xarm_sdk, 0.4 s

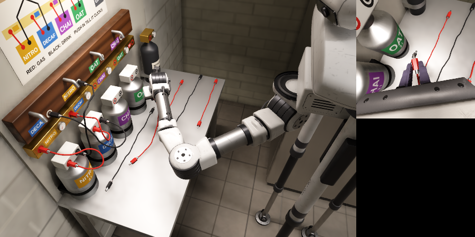R 785 -161 156, 33 -43 -84, -81 -59 -1, 17. Base. Camera 357 671 987, 25 -64 -73, -95 -32 -4
arm.set_servo_cartesian([785.0, -160.9, 155.8, -179.0, -33.0, -54.4])
arm.set_gripper_position(129)
base.move(0.0, 0.0, 0.0)

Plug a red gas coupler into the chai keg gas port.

arm.set_servo_cartesian([786.1, -114.2, 203.8, -179.0, -33.1, -35.9])
arm.set_gripper_position(1)
base.move(0.1, 0.0, 0.0)
